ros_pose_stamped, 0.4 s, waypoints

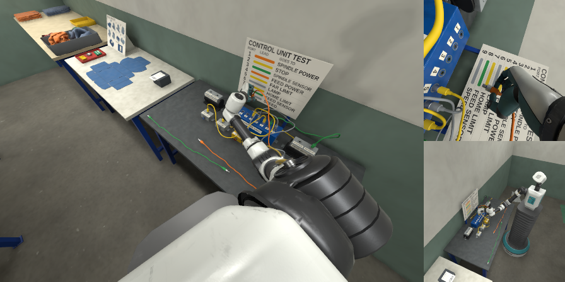R 477 -605 222, -23 -90 -38, 96 -26 4, 3, tips 19 34 106, 19 59 107, 6 45 63, -10 43 56, -22 42 50. Base. Head -33 55. Camera 53 -45 730, 48 -31 -82, -54 -84 0
pose: {position: {x: 0.4774, y: -0.6055, z: 0.2216}, orientation: {x: 0.668, y: 0.496, z: -0.430, w: 0.351}}
gripper: {position: 0.0033}
thumb: {thumb_x: 0.0193, thumb_y: 0.0337, thumb_z: 0.1061}
index: {index_x: 0.0187, index_y: 0.0585, index_z: 0.1069}
middle: {middle_x: 0.0063, middle_y: 0.0454, middle_z: 0.0627}
ring: {ring_x: -0.0099, ring_y: 0.0432, ring_z: 0.0561}
little: {little_x: -0.0221, little_y: 0.0420, little_z: 0.0504}
base: {forward: 0.0000, left: 0.0000, turn_left: 0.000}
head: {pan: -0.576, tilt: 0.959}

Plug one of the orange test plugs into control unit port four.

pose: {position: {x: 0.4774, y: -0.6059, z: 0.1501}, orientation: {x: 0.667, y: 0.495, z: -0.430, w: 0.354}}
gripper: {position: 0.0000}
thumb: {thumb_x: 0.0198, thumb_y: 0.0439, thumb_z: 0.1019}
index: {index_x: 0.0207, index_y: 0.0482, index_z: 0.1014}
middle: {middle_x: 0.0064, middle_y: 0.0446, middle_z: 0.0621}
ring: {ring_x: -0.0100, ring_y: 0.0433, ring_z: 0.0562}
little: {little_x: -0.0216, little_y: 0.0417, little_z: 0.0501}
